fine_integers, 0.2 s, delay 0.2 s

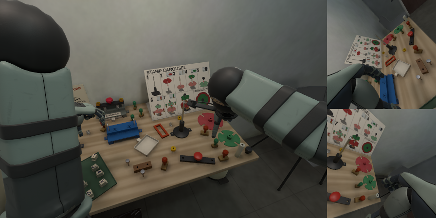R 538 98 1101, 0 0 -100, 100 0 0, 81, tips 13 -10 103, 18 89 104, 3 90 105, -11 90 102. L 307 469 1080, -1 0 -100, -98 19 1, 67, tips 13 1 105, 20 -76 105, 5 -80 105, -8 -34 55. Base. Camera 126 49 1474, 65 43 -63, 55 -83 0
53807,9848,110054,-22210,-22217,39,8060,1252,-1034,10330,1775,8897,10428,330,8962,10528,-1055,8989,10218,30656,46947,108043,20011,-24157,-43,6674,1290,133,10454,1956,-7594,10543,536,-8008,10521,-842,-3421,5545,0,0,0

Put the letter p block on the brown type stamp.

53758,9918,110079,-22215,-22220,20,8060,1251,-1032,10330,1776,8896,10428,329,8961,10529,-1056,8987,10219,25203,45659,102413,12528,-28822,83,3650,1289,-1310,10449,1956,-6250,10544,534,-6461,10523,-847,-3371,5615,7,-12,1
